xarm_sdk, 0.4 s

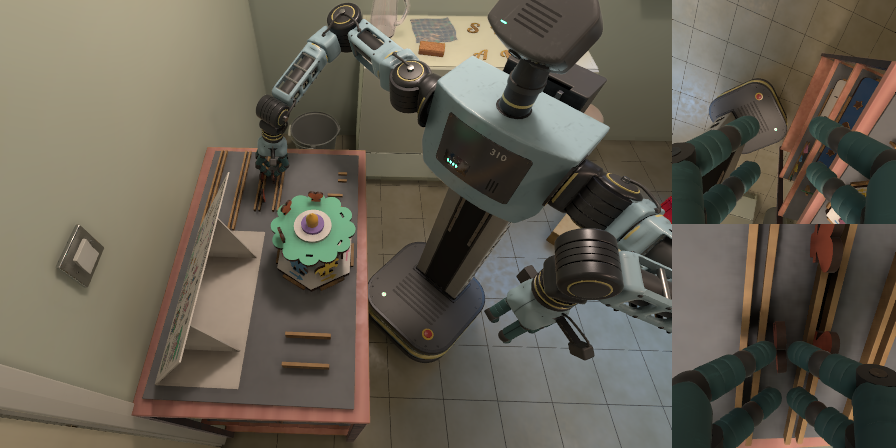R 333 -504 54, 13 -9 -99, 79 -59 16, 7, tips 19 -13 130, 19 10 129, -19 10 129, -19 -10 129. L 359 249 307, 0 0 -100, 91 -41 0, 33, tips 19 25 131, 19 -25 131, -19 -25 131, -19 25 131. Base. Camera 717 186 936, -37 -39 -84, -72 69 0
right.set_servo_cartesian([332.5, -504.4, 54.0, 170.9, -0.2, 53.2])
right.set_gripper_position(52)
right.move_thumb(18.6, -12.7, 129.6)
right.move_index(18.6, 10.2, 128.8)
right.move_middle(-18.6, 9.5, 128.8)
right.move_ring(-18.6, -9.6, 128.8)
left.set_servo_cartesian([359.4, 248.9, 307.0, 180.0, -0.1, 65.8])
left.set_gripper_position(251)
left.move_thumb(18.6, 24.7, 131.0)
left.move_index(18.6, -24.5, 131.3)
left.move_middle(-18.6, -25.2, 131.1)
left.move_ring(-18.6, 24.7, 130.8)
base.move(0.0, 0.0, 0.0)

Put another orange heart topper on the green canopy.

right.set_servo_cartesian([332.7, -504.3, 44.1, 170.8, -0.2, 53.2])
right.set_gripper_position(122)
right.move_thumb(18.6, -16.2, 130.9)
right.move_index(18.6, 16.3, 130.9)
right.move_middle(-18.6, 16.1, 130.9)
right.move_ring(-18.6, -16.2, 130.9)
left.set_servo_cartesian([359.5, 248.8, 306.8, 180.0, -0.1, 65.8])
left.set_gripper_position(253)
left.move_thumb(18.6, 24.4, 131.1)
left.move_index(18.6, -24.8, 131.3)
left.move_middle(-18.6, -25.4, 131.1)
left.move_ring(-18.6, 24.0, 130.4)
base.move(0.0, -0.1, 0.0)
